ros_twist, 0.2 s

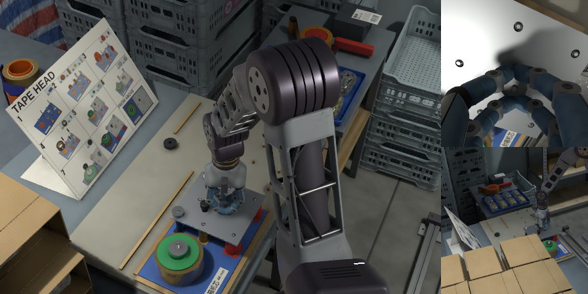R 612 -257 109, 0 -1 -100, -91 -41 0, 0, tips 20 -6 147, 18 6 147, -18 5 147, -18 -4 146. Base. Camera 232 489 1169, 32 -61 -72, -89 -46 0

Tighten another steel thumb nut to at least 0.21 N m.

twist: {linear: {x: -0.001, y: 0.000, z: 0.020}, angular: {x: 0.00, y: 0.00, z: 0.07}}
gripper: {position: 0.001}
thumb: {thumb_x: 0.000, thumb_y: -0.074, thumb_z: 0.018}
index: {index_x: 0.000, index_y: 0.096, index_z: 0.029}
middle: {middle_x: 0.000, middle_y: 0.095, middle_z: 0.027}
ring: {ring_x: 0.000, ring_y: -0.092, ring_z: 0.029}
cmd_vel: {linear: {x: 0.000, y: 0.000}, angular: {z: 0.00}}
